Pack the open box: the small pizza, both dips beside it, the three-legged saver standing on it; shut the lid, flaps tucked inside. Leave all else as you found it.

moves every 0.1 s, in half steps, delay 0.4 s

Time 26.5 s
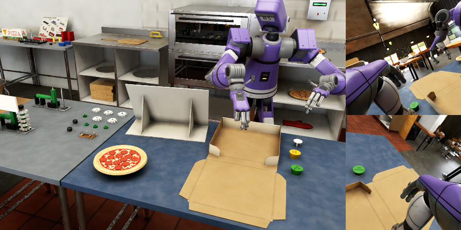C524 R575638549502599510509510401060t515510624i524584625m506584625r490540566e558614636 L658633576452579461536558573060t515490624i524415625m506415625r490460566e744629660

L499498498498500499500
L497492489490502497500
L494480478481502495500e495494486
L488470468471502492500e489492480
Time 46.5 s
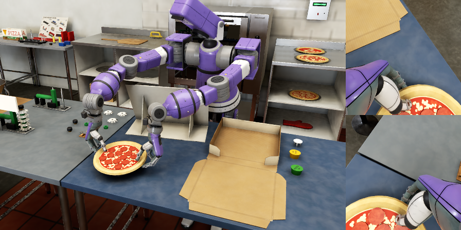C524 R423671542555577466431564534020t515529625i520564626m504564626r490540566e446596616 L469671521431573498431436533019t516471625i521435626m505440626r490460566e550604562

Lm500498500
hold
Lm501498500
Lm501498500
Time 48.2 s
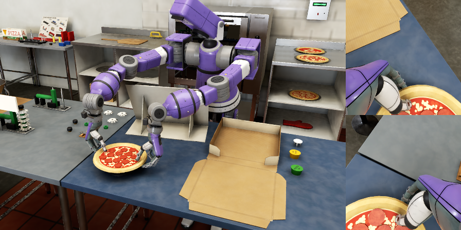C524 R423671542555577466431564534020t515529625i520564626m504564625r490540566e446596616 L469671521431573498431436533021t516471624i521435626m505436625r490460566e550604562

Rm499499500
Rt500501499
Rm499500500
Ri499496499 Lt500497500m499502500
hold
Rt500500501 Lt500498500
hold
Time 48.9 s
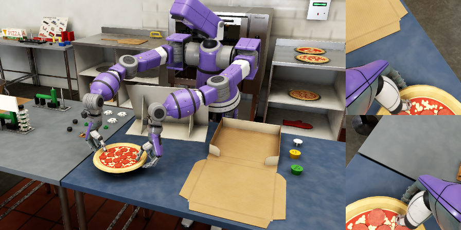C524 R423671542555577466431564534019t515529624i520564626m504563626r490540566e446596616 L469671521431573498431436533021t516471624i521435626m505436625r490460566e550604562

Rt500499501 Lm501502499
hold
Lm501501499
hold
Rt500500499
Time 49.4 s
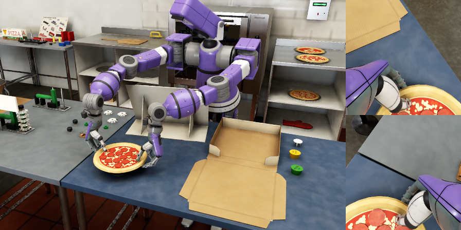C524 R423671542555577466431564534019t515529625i519563626m503563626r490540566e446596616 L469671521431573498431436533018t516469625i521435626m504437626r490460566e550604562

Lm499501500
Lt499499500
Rm501500500 Lt499498499
Lt500499500
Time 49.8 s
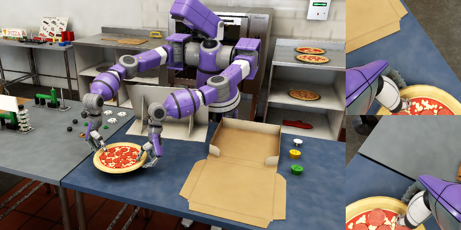C524 R423671542555577466431564534020t515528625i519563626m503563626r490540566e446596616 L469671521431573498431436533018t516469625i521435626m505438625r490460566e550604562

R500498500 L500498500
R500494500 L500494500m500502499
R502490501 L500492500t499500500
R502490501 L500490500t499500499m501502499
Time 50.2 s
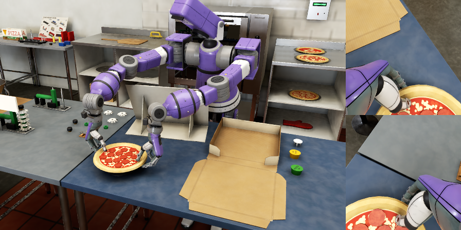C524 R423671542555577466431564534020t515528624i519563626m504563626r490540566e446596616 L469671521431573498431436533017t515468624i521435626m504438626r490460566e550604562

R500490500 L499490502t499501499
R500490500t500500501 L500490500
R500490500e499486502 L500490500
R500490500 L500490500t500499500m499499500
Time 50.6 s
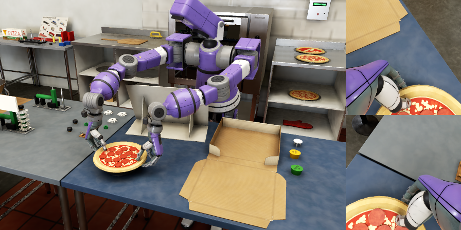C524 R423670543555577466431564534020t515528624i519563626m504563626r490540566e445596617 L469670521431573498431436533017t515468625i521435626m504438625r490460566e550604562

R501492498t500501500 L500492500t500499501m499499501
Lm499499501
Rt500502499
Lm500501500
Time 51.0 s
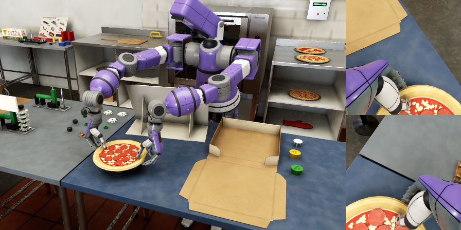C524 R423668543555577466431564534020t515528625i519563626m504563626r490540566e445594617 L469668521431573498431436533018t515469624i521436626m505438625r490460566e551603562

Rm499500499 Lm500501499
Lt500500499
Rt500500499 Lm501501499
Lm501502499
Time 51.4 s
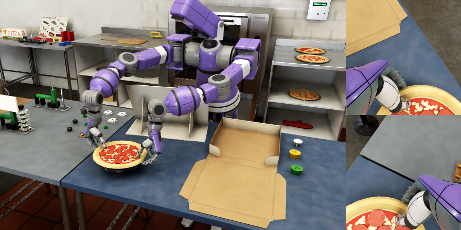C524 R423667542555577466431564534019t515529624i519563626m504564626r490540566e445593617 L469667521431573498431436533018t515469625i521435626m503437626r490460566e551602561

Rt500499500 Lm501502499
Rt500499501 Lm501503499
hold
Lt500500501m500502500
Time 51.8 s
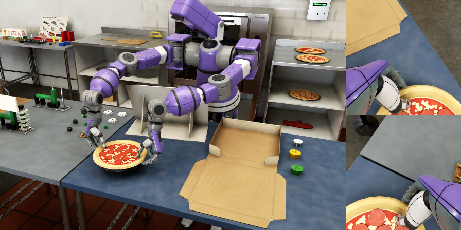C524 R423667542555577466431564534019t515529624i519563626m503564625r490540566e445593617 L469667521431573498431436533018t515469624i521436626m504437625r490460566e551602561

Lt500498501i500503500m499501500
Rt500501500 Li501503500m499500500
Lt499497501
Lt500495500i501505499m499499500
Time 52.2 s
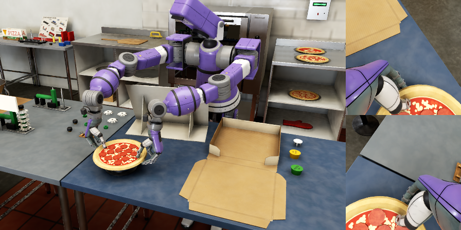C524 R423667542555577466431564534020t515528624i519563626m503564625r490540566e445593617 L469667521431573498431436533017t515469624i521436626m505439625r490460566e551602561

Lt500494499m499500499
Lt499497499
Rm501500501 Lt498501500m501502499
hold
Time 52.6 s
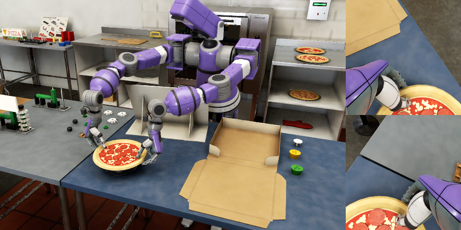C524 R423667542555577466431564534019t515529624i519563626m503564625r490540566e445593617 L469667521431573498431436533016t515467625i522435626m504437626r490460566e551602561

hold
hold
Rt501502500m500498499
hold
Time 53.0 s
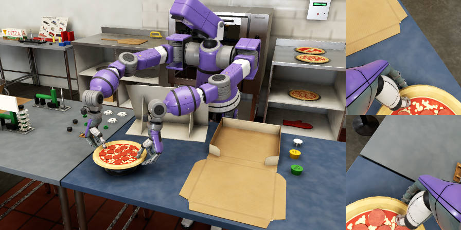C524 R423667542555577466431564534019t515529624i519563626m504564625r490540566e445593617 L469667521431573498431436533016t515467625i522436627m504436625r490460566e551602561

Rt501504500
Rt500505500m499497500
hold
Rt500505500
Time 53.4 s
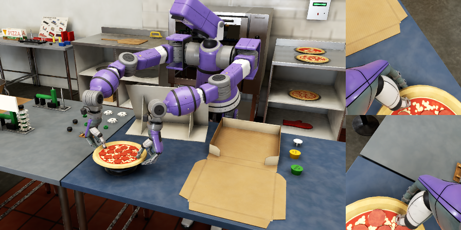C524 R423667542555577466431564534019t515529624i519563626m504564626r490540566e445593617 L469667520431573498431436533017t514468626i522436626m504437625r490460566e551602561

Rt501505499m500496499
Rt500503499m501496498
hold
hold
Lt499501499m500501500
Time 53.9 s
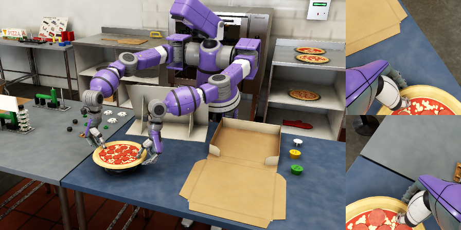C524 R423667542555576466431564534017t515531625i519563626m503563626r490540566e445593617 L469667521431573498431436533016t514468626i522436626m504437625r490460566e551602561

Lt498502499m500502500
R501496502 L501496502
R507478506500496500500 L507478512500496500500t499500499
R510458511500492500500 L512458524500494500500t500497499
R512454516499490502500 L520454534500492500500t501494498m500499500
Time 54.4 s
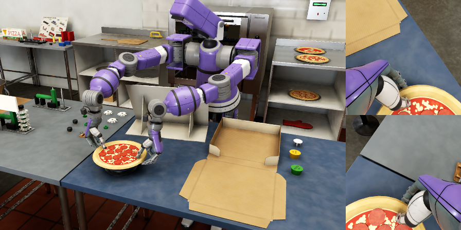C524 R423667542555576466431564534016t515531625i519563626m504562625r490540566e445593617 L469667521431573498431436533016t514468625i522436626m504437625r490460566e551602561

R516460519500488500500 L525460540500488500500t501492499
R520468520500486500500 L528468545500486500500m500499500
R522472520500484500500 L530472551500484500500
R521476522500482500500 L531474554500482500500t501495500
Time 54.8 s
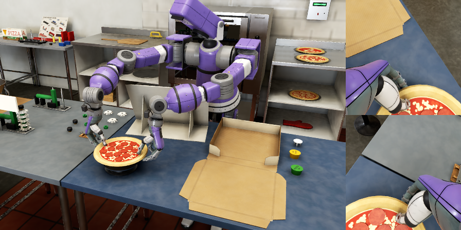C524 R424663544556576467430564532016t515531625i519563626m504562625r490540566e443590620 L470663523431573496430436532017t513469624i522437626m504439625r490460566e554600558

R522476520500480500500 L531474556502480499500t501497500m500502499
R522476518501480498500 L531478556502480499500
R522478518501482498500e493480517 L530480551500482500500
R513486512500488500500 L518486532500488500500
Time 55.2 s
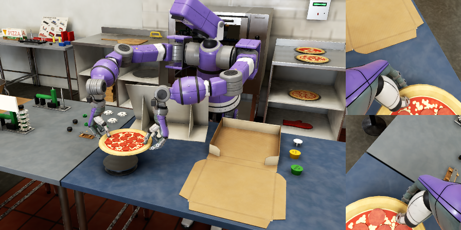C524 R428655548558577473427564524016t515531625i519563626m504562625r490540566e438584626 L476655533432572488427436525014t514464624i522435627m504437626r490460566e562595554

Rt499500499m500501500
Rm500502500
Rm500502500 L500502500501500498500
Rt499501499
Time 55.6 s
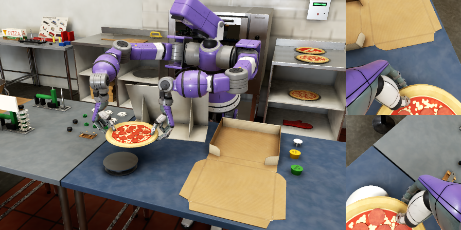C524 R433650553562576482425564513016t515531625i519563626m504561625r490540566e436580631 L483651544434572479425435514013t514464625i523435627m504437625r490460566e567592552

R502500501m500499500 B498500505
Rt500501500 B494500513
Rt500500501 B501500497
R501496502
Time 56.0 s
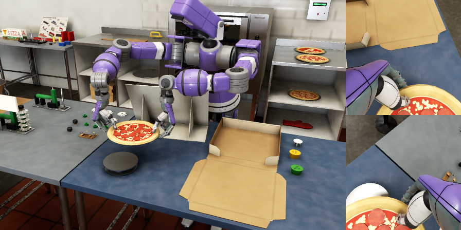C524 R433650553562576483424564512017t515531624i519563626m504563625r490540566e436579632 L484650546435572478425435512013t514464625i523435627m504437625r490460566e567591552

hold
Rt501500501m500499500
Rm500498499
Rm500497499
